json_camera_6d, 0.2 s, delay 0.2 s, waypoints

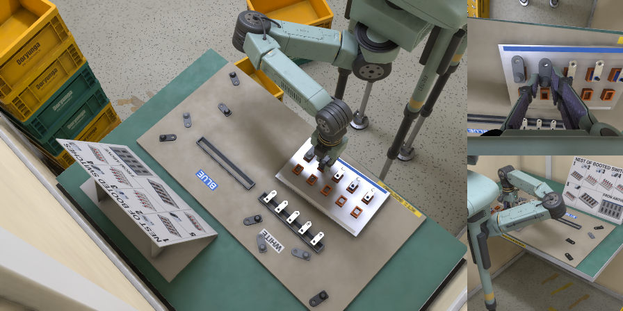R 263 14 1424, 8 43 90, 76 56 -33, 22. Base. Camera 1376, -8 -43 -90
{"arm": {"position": [0.263, 0.014, 1.424], "rotation": [0.649, -0.705, 0.284, 0.757, 0.562, -0.334], "gripper": 0.022}, "base": [0.000, 0.000, 0.000]}

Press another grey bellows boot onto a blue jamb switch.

{"arm": {"position": [0.263, 0.015, 1.428], "rotation": [0.654, -0.702, 0.283, 0.753, 0.566, -0.336], "gripper": 0.012}, "base": [0.000, 0.000, 0.000]}
